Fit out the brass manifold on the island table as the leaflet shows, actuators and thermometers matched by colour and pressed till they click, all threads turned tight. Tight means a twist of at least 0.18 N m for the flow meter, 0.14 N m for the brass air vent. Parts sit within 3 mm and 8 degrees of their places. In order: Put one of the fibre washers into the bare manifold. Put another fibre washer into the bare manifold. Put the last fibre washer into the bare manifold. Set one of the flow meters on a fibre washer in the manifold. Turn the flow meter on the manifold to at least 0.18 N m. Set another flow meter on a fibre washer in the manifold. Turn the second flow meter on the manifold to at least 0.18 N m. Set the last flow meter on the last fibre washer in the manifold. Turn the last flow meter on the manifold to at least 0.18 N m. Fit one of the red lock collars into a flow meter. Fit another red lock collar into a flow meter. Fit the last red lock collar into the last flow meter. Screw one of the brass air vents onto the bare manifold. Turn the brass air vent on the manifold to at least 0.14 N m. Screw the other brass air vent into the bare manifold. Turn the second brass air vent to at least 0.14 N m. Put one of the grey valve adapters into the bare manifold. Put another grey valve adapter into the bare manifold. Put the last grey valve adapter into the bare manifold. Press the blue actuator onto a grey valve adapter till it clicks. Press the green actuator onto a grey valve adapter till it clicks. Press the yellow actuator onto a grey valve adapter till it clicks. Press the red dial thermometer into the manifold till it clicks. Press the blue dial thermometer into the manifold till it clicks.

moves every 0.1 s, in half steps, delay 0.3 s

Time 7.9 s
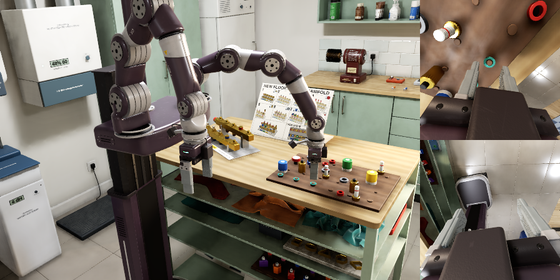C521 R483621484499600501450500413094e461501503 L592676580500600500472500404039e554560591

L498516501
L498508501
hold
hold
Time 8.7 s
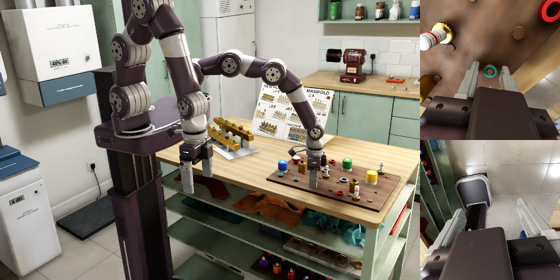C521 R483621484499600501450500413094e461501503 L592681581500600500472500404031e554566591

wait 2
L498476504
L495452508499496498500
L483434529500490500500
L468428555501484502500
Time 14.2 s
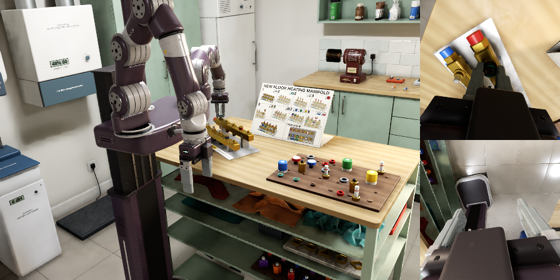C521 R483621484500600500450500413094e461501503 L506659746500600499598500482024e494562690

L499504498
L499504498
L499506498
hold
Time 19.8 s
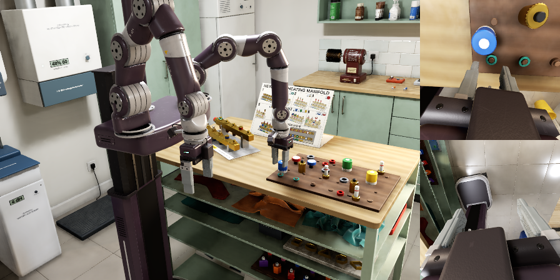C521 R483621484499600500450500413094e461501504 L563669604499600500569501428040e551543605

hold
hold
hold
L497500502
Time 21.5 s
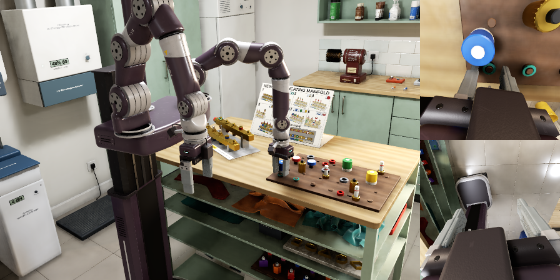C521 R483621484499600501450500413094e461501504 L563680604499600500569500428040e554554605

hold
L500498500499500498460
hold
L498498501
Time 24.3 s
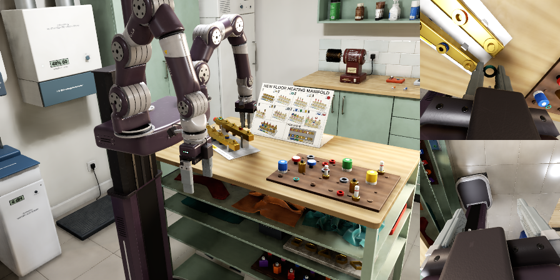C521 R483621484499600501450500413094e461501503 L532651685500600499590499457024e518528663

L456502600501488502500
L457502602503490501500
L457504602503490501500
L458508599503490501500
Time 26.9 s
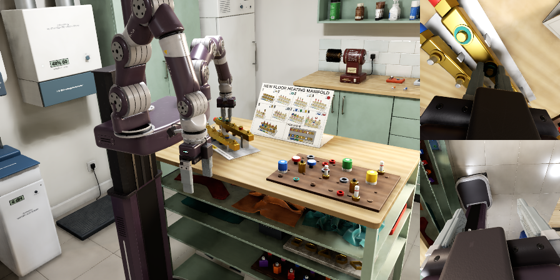C521 R483621484499600500450500413094e461501503 L514660730500600500596500471024e500551685

L499506498
L499506498
hold
hold
hold
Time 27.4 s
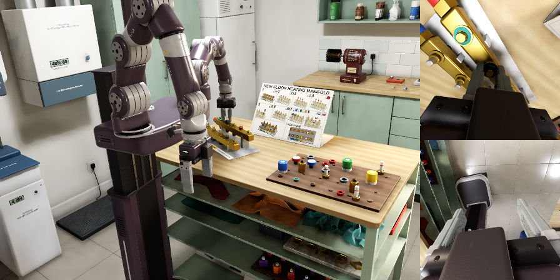C521 R483621484500600500450500413094e461501503 L514661730500600500596500471024e501552685

L499500498500500500513
L499498498
hold
hold
hold
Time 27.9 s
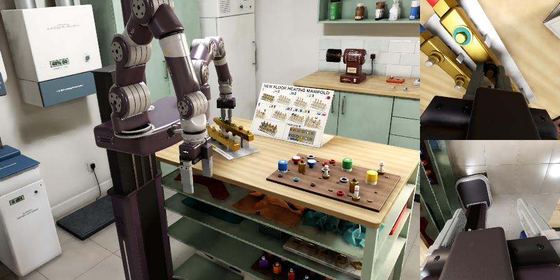C521 R483621484499600500450500413094e461501503 L514661730500600500596500471037e500552685

hold
hold
L501496497
hold
hold
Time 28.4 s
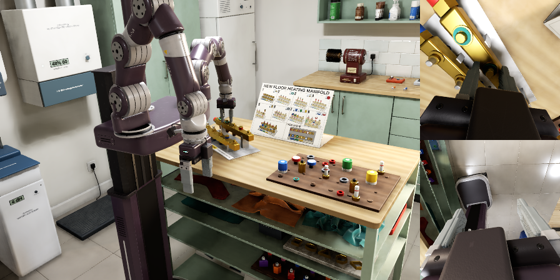C521 R483621484500600500450500413094e461501503 L514661730500600500596500471037e500552685

hold
L500476496
L503454489500502500500
L514440465500510500500
L526442436500518500503
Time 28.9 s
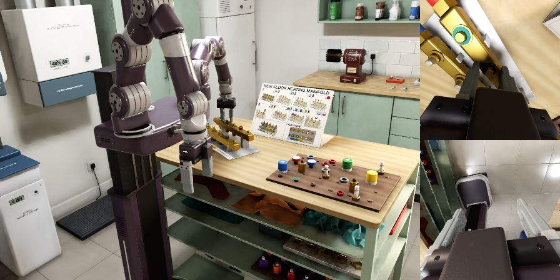C521 R483621484499600500450500413094e461501503 L514659730500600500596500471037e501550685

L537462416498522501500
L546486403498524501500
L548502399498526501500
L545508399497528499500
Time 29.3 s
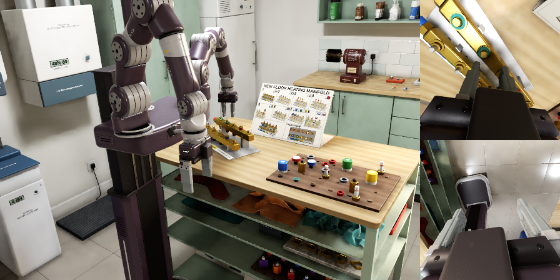C521 R483621484500600500450500413094e461501503 L519649718500600501592500461040e504536678

L544510400497528499500
L545510399499530498500
L545508399499532498500
L544508397499532498500
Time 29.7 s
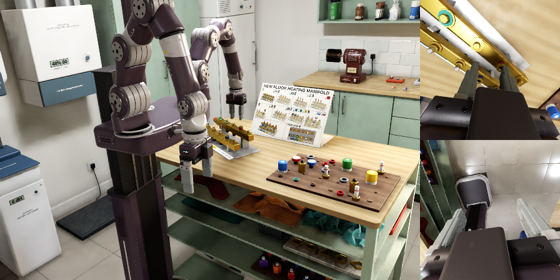C521 R483621484499600500450500413094e461501503 L529650697499600500582501443040e513531669

L544510397497532499500
L545512399498534501500
L547512398500534500500
L547510398499534498500
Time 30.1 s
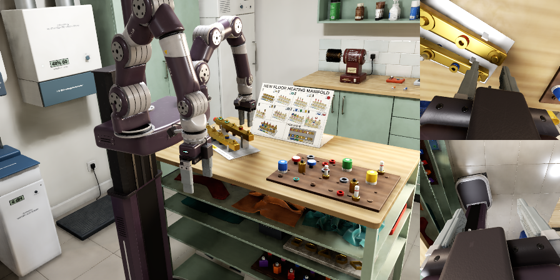C521 R483621484499600500450500413094e461501503 L538652678500600501569500428040e523529658

L544510397497534499500
L543510398497534499500
L544510397497534499500
L544510397499534498500
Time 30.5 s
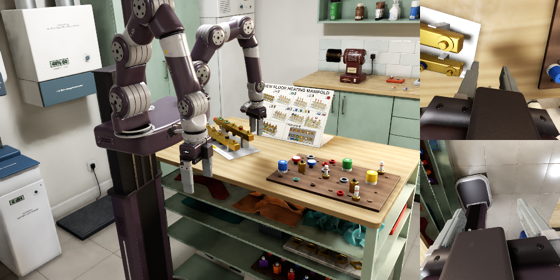C521 R483621484499600500450500413094e461501503 L549655654499600501546501411040e533530644

L545510399499532498500
L545510399497532499500
L544510397497530499500
L544510397497530499500
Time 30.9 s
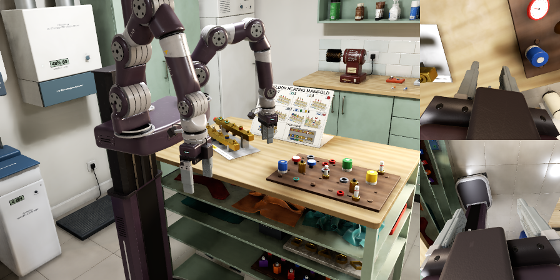C521 R483621484499600500450500413094e461501503 L557657636499600501526501403040e541532628

L544512397498528497500
L544514400499526498500
L543522403497522499500
L540530409497520499500
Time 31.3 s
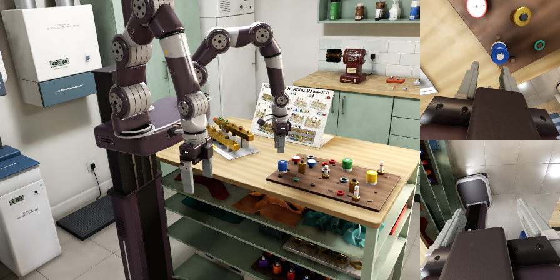C521 R483621484499600500450500413094e461501503 L568659614499600501504501400040e546536611

L528536435497516499500
L515538463499510498500
L505524485
hold
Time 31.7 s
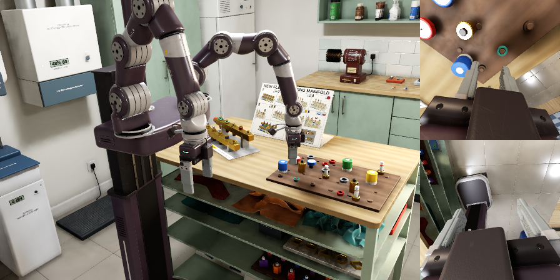C521 R483621484499600500450500413094e461501503 L576665595499600501488501401040e549545599

hold
hold
L499500498
hold
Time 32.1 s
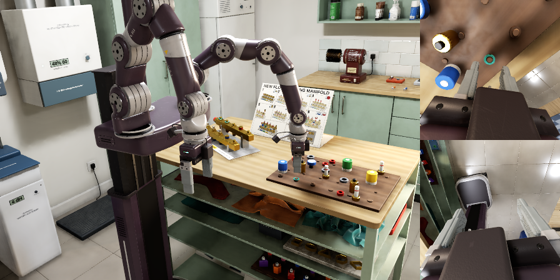C521 R483621484499600500450500413094e461501503 L578669592500600501485500401040e550548597

L498504501
L498514501
L498526501
L498534501
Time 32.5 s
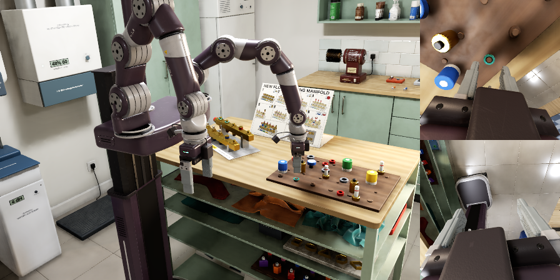C521 R483621484499600501450500413094e461501503 L578670592500600500485500401040e550548597

L498536501
L498530501
L497522499
L497514499
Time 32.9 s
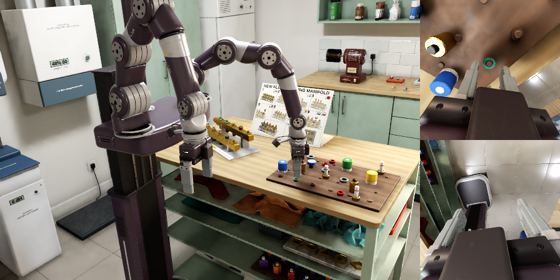C521 R483621484499600501450500413094e461501503 L578676592500600500485500401040e552555597

L498508501
L498502501
hold
L498498501499500498460
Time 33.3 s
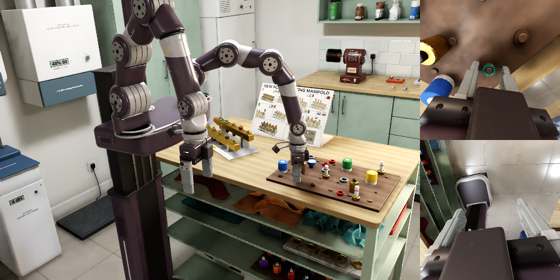C521 R483621484499600501450500413094e461501503 L578681592500600500485500401040e552559597

L498498501
hold
hold
hold
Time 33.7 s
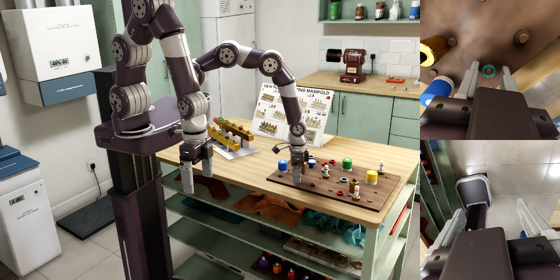C521 R483621484499600501450500413094e461501503 L578681592500600500485500401025e552559597

hold
hold
hold
L497498502
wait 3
L498478504
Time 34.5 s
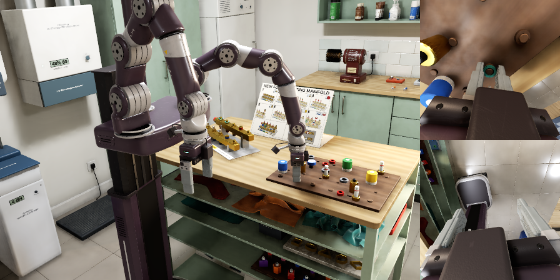C521 R483621484499600501450500413094e461501503 L578681592500600500485500401024e552558597

L495454508500496500500
L485434528501490502500
L473430555499484503500
L464440579498478501500
L458458592501474502500
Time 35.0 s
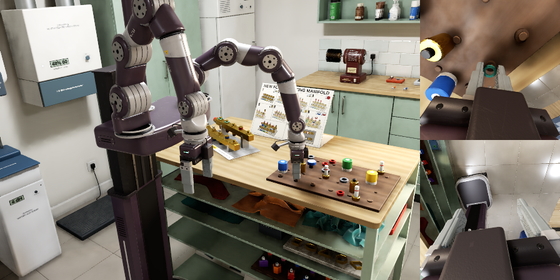C521 R483621484499600501450500413094e461501503 L577675593501600500487500401024e551550599

L455470598501474502500
L453478599501472502500
L453482599501470502500
L452482601503468501500
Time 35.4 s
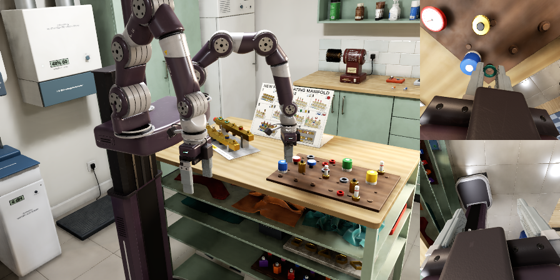C521 R483621484499600501450500413094e461501503 L569663610500600499504499400024e547538613

L452480601503468501500
L452480601501468502500
L452482601501466502500
L453482602501466502500
